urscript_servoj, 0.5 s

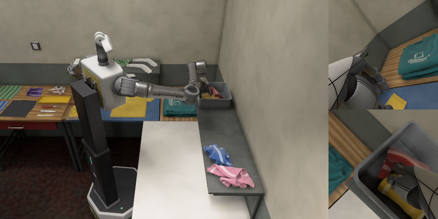R joints 63 49 -53 89 69 -95 80, 698 -247 396, -41 26 -88, 74 -46 -48, 40, tips 30 105 101, 29 155 104, 4 166 110, -19 156 105. L joints -8 61 -33 130 -1 -47 59, 482 324 258, 25 -4 -97, -95 16 -25, 28, tips 15 -29 134, 25 -73 136, 6 -73 135, -11 -73 131. Torso joints 944. Base. Camera -578 -1371 1485, 51 61 -61, 77 -64 0
servoj([1.1005, 0.8482, -0.9290, 1.5541, 1.2084, -1.6663, 1.3933]) # right
rq_move(158) # right
set_thumb([0.030, 0.105, 0.101]) # right
set_index([0.029, 0.155, 0.104]) # right
set_middle([0.004, 0.166, 0.110]) # right
set_ring([-0.019, 0.156, 0.105]) # right
servoj([-0.1318, 1.0646, -0.5737, 2.2739, -0.0188, -0.8139, 1.0282]) # left
rq_move(186) # left
set_thumb([0.015, -0.029, 0.134]) # left
set_index([0.025, -0.073, 0.136]) # left
set_middle([0.006, -0.073, 0.135]) # left
set_ring([-0.011, -0.073, 0.131]) # left
set_torso([0.944])
set_base([0.000, 0.000, 0.0000])

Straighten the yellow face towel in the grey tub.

servoj([1.1069, 0.8446, -0.9333, 1.5425, 1.1911, -1.6688, 1.4179]) # right
rq_move(163) # right
set_thumb([0.030, 0.104, 0.101]) # right
set_middle([0.006, 0.161, 0.116]) # right
set_ring([-0.019, 0.155, 0.107]) # right
servoj([-0.1308, 1.0647, -0.5741, 2.2741, -0.0183, -0.8149, 1.0281]) # left
set_index([0.025, -0.073, 0.135]) # left
set_ring([-0.011, -0.072, 0.131]) # left
set_base([0.000, 0.000, 0.0005])
